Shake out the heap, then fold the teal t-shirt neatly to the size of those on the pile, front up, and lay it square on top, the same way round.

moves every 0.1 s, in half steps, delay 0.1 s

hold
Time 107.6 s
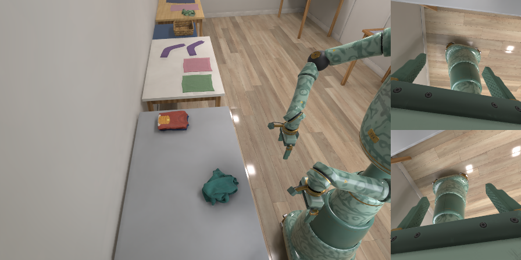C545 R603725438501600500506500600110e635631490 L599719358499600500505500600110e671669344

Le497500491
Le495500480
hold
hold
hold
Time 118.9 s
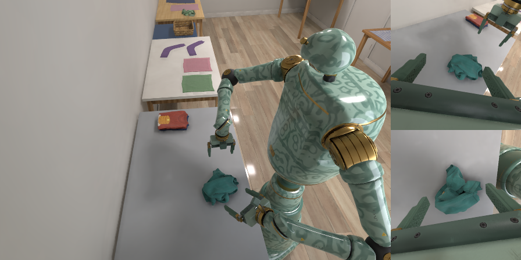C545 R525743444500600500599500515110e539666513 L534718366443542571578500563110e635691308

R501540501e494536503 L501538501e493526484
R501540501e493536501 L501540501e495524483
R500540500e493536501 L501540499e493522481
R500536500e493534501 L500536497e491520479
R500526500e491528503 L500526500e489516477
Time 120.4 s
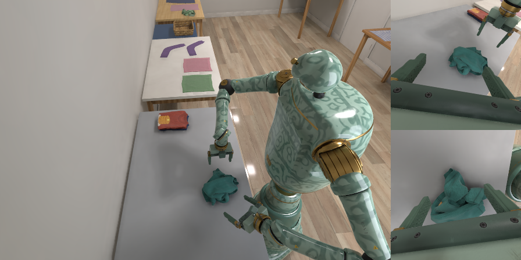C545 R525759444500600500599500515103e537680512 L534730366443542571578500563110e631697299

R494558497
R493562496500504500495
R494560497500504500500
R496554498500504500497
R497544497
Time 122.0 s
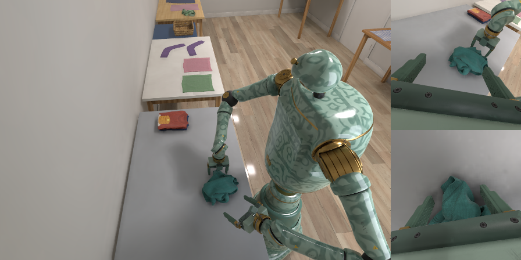C545 R523782443500600500600500510089e541693505 L534730366443542571578500563110e631697300

R500508500
R500510500
R500510500
R500508500
R500508500
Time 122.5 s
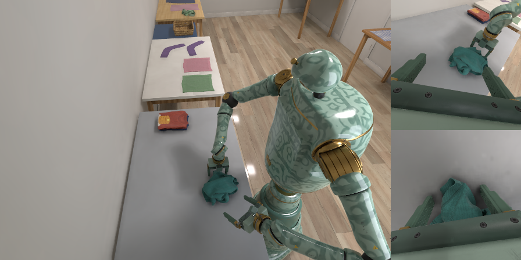C545 R523785443500600500599500510090e541695504 L534730366443542571578500563110e631697300

R500500500
hold
hold
hold
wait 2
R501498501500500500476
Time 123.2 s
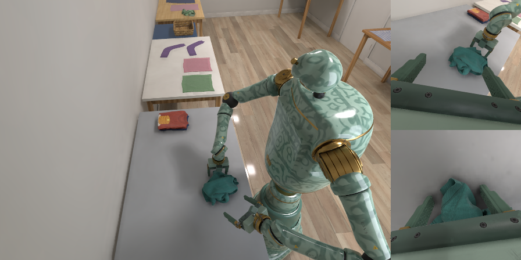C545 R523785443500600500599500510089e541694504 L534730366443542571578500563110e631697300

R501498501500500500460
R500498500500500500467
hold
hold
hold
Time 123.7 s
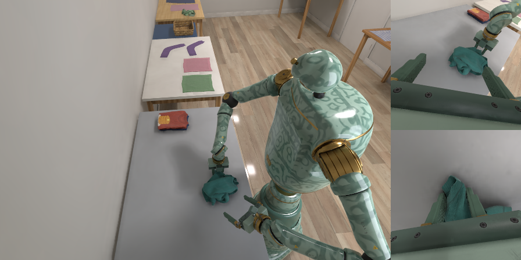C545 R523784443500600500599500510039e541694504 L534730366443542571578500563110e631697300

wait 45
R500500500500500500490
R500500500500500500490
R501498499500500500490
R503498500500500500490
R501500501500500500490
R500500500500500500496
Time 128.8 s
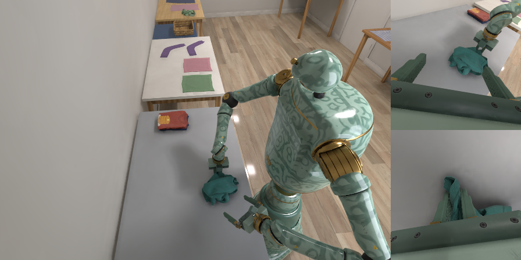C545 R523784443500600500599500510017e541694504 L534730366443542571578500563110e631697300

R500500500
hold
R500500500500500500492
R500500500500500500492
hold
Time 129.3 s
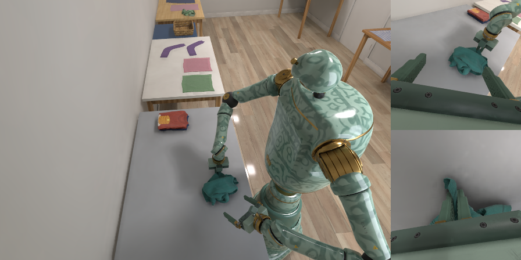C545 R523784443500600500599500510007e541694504 L534730366443542571578500563110e631697300

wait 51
R500480500497500500500
R501460499494500500500
R500438497492500500500
R500422494492500500500
R500410492489500500500
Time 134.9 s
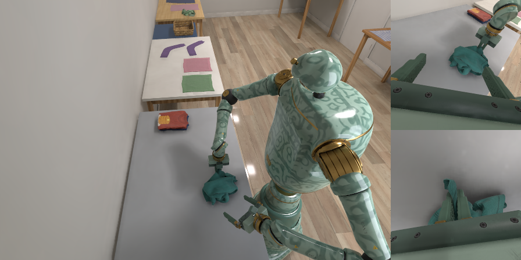C545 R523772442500600494600500510007e540688510 L534730366443542571578500563110e631697300

R500404489487500498500
R499402487484502498500
R499402484480504500500
R498402480476508501500
R496402476473512501500
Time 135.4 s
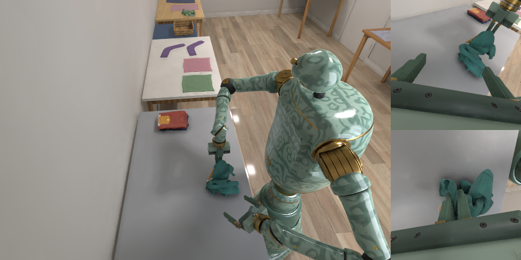C545 R523748439500598480600502507007e540678520 L534730366443542571578500563110e631697300

R496402470472512499500
R494402467472512499500
R491404464470512501500
R492404463472512502500
R492404466472512502500
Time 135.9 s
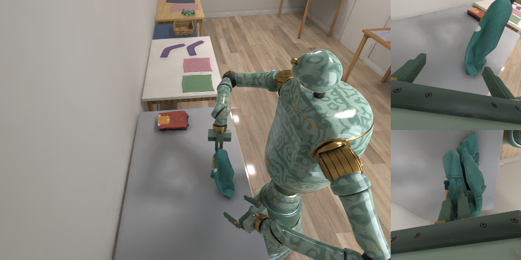C545 R521722430496589456600503495007e542673525 L534730366443542571578500563110e631697300

R491404464472512502500
R491402464470512501500
R492400466470512501500
R491400470472512502500
R491400473472512505500
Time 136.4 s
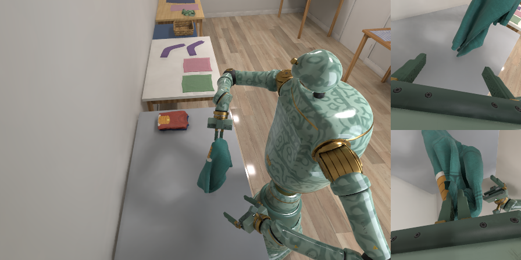C545 R518695421488575435598501483007e541670525 L534730366443542571578500563110e631697300

R491400476473510506500
R492400477472510508500
R491398479473512509500
R491398479473512509500
R491396479473512509500
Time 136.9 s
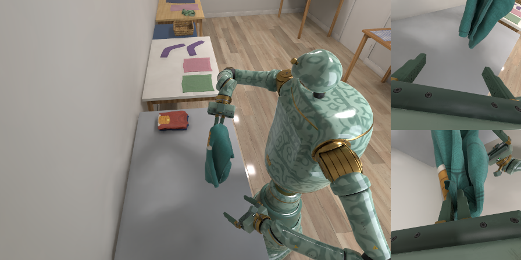C545 R515667415476555420596502472007e538667523 L534730366443542571578500563110e631697300

R489396480471512511500
R491396481471512511500
R490398484473512509500
R492402486473510509500
R492412488474510508500
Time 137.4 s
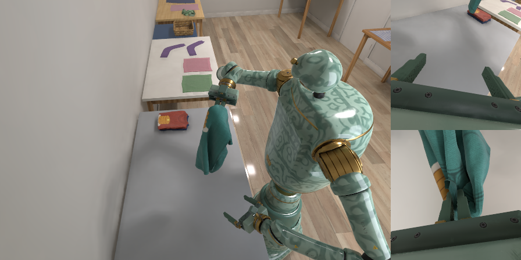C545 R513640409463532413592501461007e534662517 L534730366443542571578500563110e631697300

R493428493480508508500
R494448494486506505500
R497470497491504503500
hold
hold
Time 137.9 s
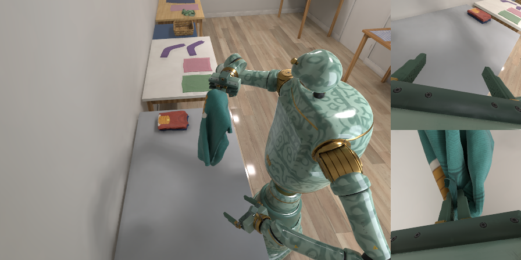C545 R511625407457518412590500456007e532659513 L534730366443542571578500563110e631697300

hold
hold
hold
hold
hold
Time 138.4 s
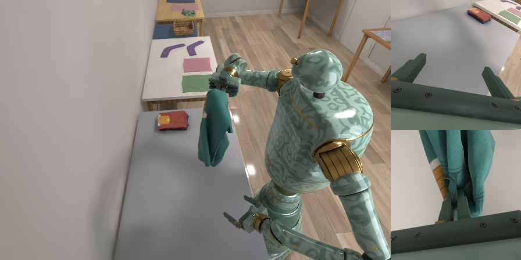C545 R511625407457518412590500456007e532660513 L534730366443542571578500563110e631697300

hold
hold
hold
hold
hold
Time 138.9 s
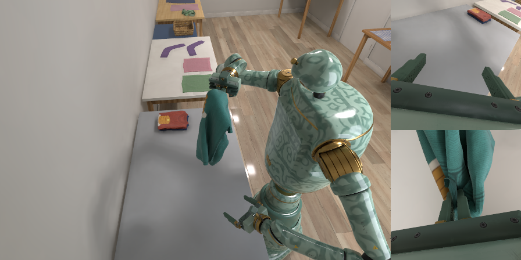C545 R511626407457518412590500456007e532660513 L534730366443542571578500563110e631697300

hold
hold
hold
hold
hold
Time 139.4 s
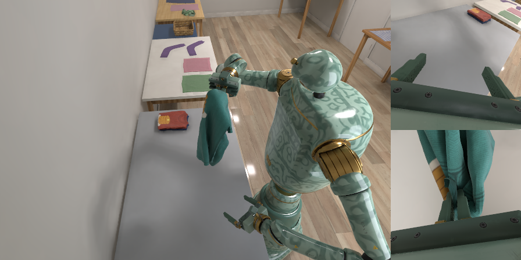C545 R511626407457518412590500456007e532660513 L534730366443542571578500563110e631697300

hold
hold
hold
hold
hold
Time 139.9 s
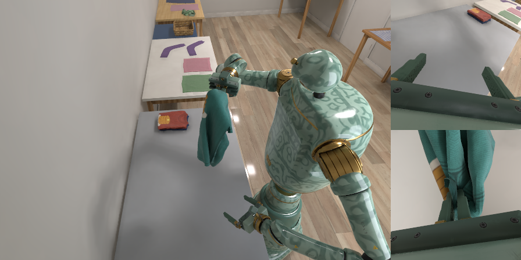C545 R511626407457518412590500456007e532660513 L534730366443542571578500563110e631697300

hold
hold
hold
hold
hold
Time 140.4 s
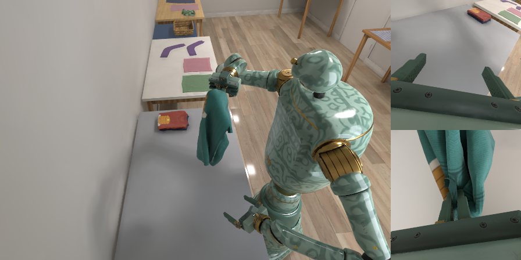C545 R511626407457518412590500456007e532660513 L534730366443542571578500563110e631697300

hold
R503506503506498500500 L501498499501500501500
R504512507513496499500 L503496500503500503500
R504518510520494498500 L503494500506502503500
R505522511524494496500 L503492500506502503500
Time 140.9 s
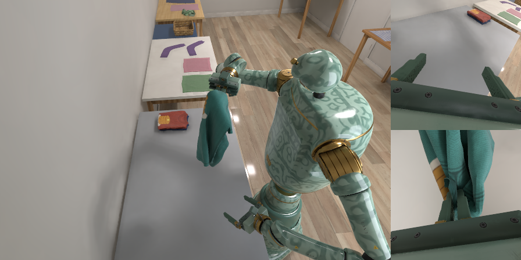C545 R512628409459526412591503459007e533657515 L534729366443540572578499562110e632698300

R505526511527492496500 L504490499506502506500
R505530514530490496500 L506490500506502506500
R507530516531490495500 L506492500507502504500
R508530517531490495500 L504490499508502506500
R508530517531490495500 L504490499508502506500
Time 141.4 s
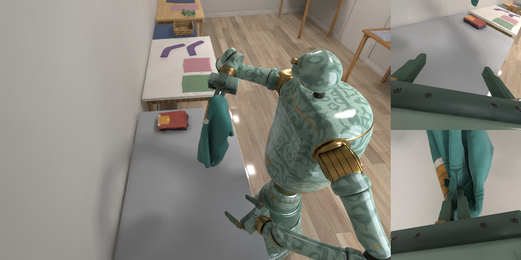C545 R513635412467548419594509467007e533649517 L535727366443534575579500561110e636700303

R508528517531492495500 L506492500507502504500
R507528519531492495500 L504492499507502504500
R507528519531490495500 L504490499507502504500
R507528519531490495500 L506490500506502506500
R505528517531490495500 L504492499507502507500
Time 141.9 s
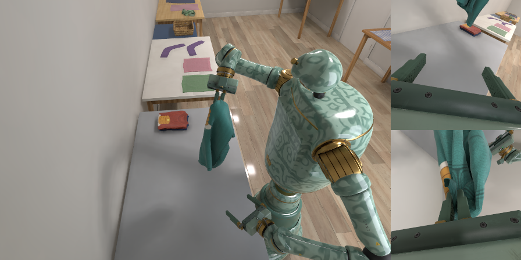C545 R515643417477571433597512479007e534640516 L536725365443526578581499559110e638702306

R507528519531490495500 L504492499508502506500
R507528519533490497500 L504490499507502504500
R507526519533490497500 L506490500507502504500
R507526519530492496500 L506490500507502504500
R508526520530492496500 L504490499508502506500
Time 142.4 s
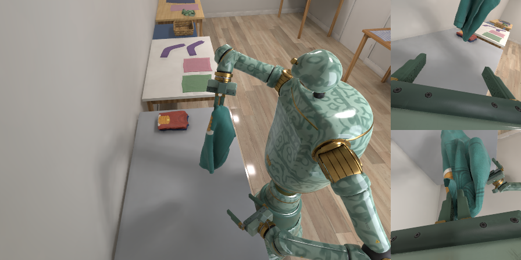C545 R516651422485588456599513492007e534632511 L538722365443518580582499558110e640705310

R507526521531490495500 L504492499508504506500
R505524520530490496500 L504492499506502506500
R504520516527492496500 L504492499504502504500
R505516514521494496500 L503494500504502504500
R503510511514496498500 L503494500
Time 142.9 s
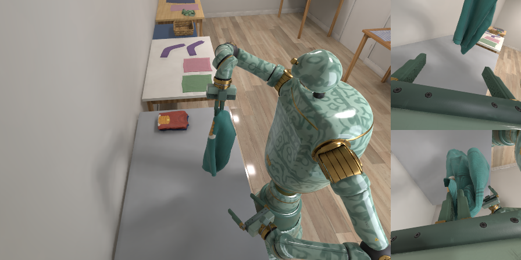C545 R518658427491598480599509503007e534625506 L539720365445510583583500556110e641707313

R501506507508498500500 L503496500503500500500
hold
L500500500
hold
hold
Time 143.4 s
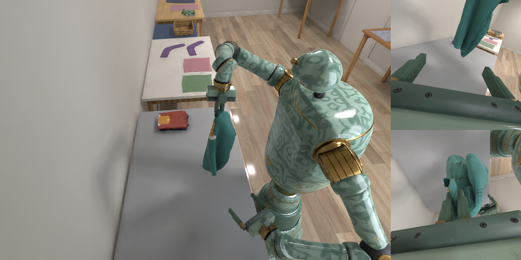C545 R518659428492599485599509505007e534624506 L539720365445509583583500556110e641707313

hold
hold
R500596500
R500660500
R499538501
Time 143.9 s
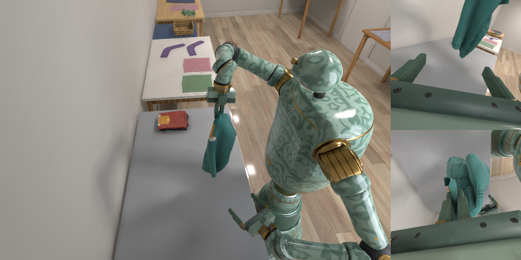C545 R518673428492599485599509505007e532634507 L539720364445509583583500556110e641707313

R501394501
R507470499500498500500
R506600497e483568508
R496528501
R496398504
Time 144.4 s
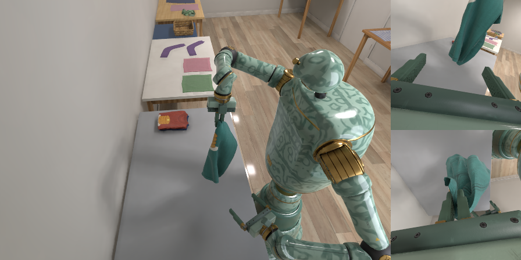C545 R518678428493599485599508506007e532633507 L539720364445509583583500556110e641707313

R506472500
R509602497
R499528501
R494380503
R506376500
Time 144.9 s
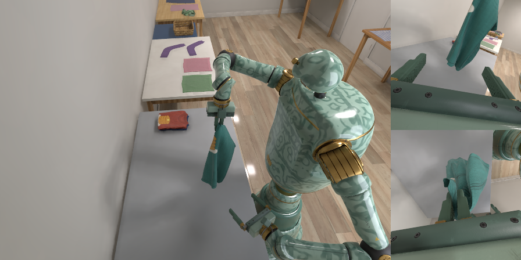C545 R517670429492599485599509506007e533627506 L538720365445509583583499556110e641707313

R513450496
hold
hold
hold
hold
